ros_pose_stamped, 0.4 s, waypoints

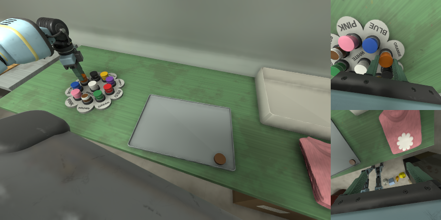R 394 -303 1084, 0 0 -100, 0 -100 0, 110. L 491 633 908, 0 0 -100, 74 67 0, 36. Base. Head 25 52. Camera 178 32 1316, 56 26 -78, 42 -91 0
right_pose: {position: {x: 0.3943, y: -0.3028, z: 1.0835}, orientation: {x: 1.000, y: 0.000, z: 0.000, w: 0.000}}
right_gripper: {position: 0.1100}
left_pose: {position: {x: 0.4914, y: 0.6327, z: 0.9085}, orientation: {x: -0.404, y: -0.915, z: 0.001, w: 0.001}}
left_gripper: {position: 0.0360}
base: {forward: 0.0000, left: 0.0000, turn_left: 0.000}
head: {pan: 0.435, tilt: 0.902}

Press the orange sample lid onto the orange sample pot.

right_pose: {position: {x: 0.3943, y: -0.3028, z: 1.0831}, orientation: {x: 1.000, y: 0.000, z: 0.000, w: 0.000}}
left_pose: {position: {x: 0.4914, y: 0.6328, z: 0.9026}, orientation: {x: -0.404, y: -0.915, z: 0.001, w: 0.001}}
left_gripper: {position: 0.0281}
